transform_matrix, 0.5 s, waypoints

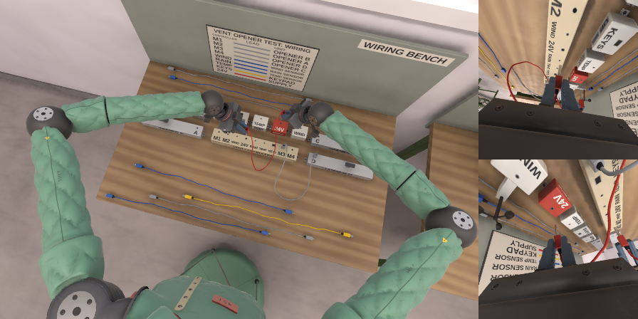R 845 -103 144, 24 52 -82, -90 44 2, 13. L 743 48 146, -1 -58 -82, 100 -1 0, 13. Base. Camera 304 -46 1265, 27 7 -96, 24 -97 0
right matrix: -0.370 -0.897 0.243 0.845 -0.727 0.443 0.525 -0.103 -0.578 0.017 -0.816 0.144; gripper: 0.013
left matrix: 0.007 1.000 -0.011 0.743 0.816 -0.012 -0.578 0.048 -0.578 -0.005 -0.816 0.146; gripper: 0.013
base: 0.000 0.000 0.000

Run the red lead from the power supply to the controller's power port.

right matrix: -0.371 -0.896 0.245 0.846 -0.728 0.444 0.522 -0.103 -0.576 0.015 -0.817 0.136; gripper: 0.000
left matrix: 0.007 1.000 -0.010 0.743 0.816 -0.012 -0.578 0.048 -0.578 -0.004 -0.816 0.141; gripper: 0.000
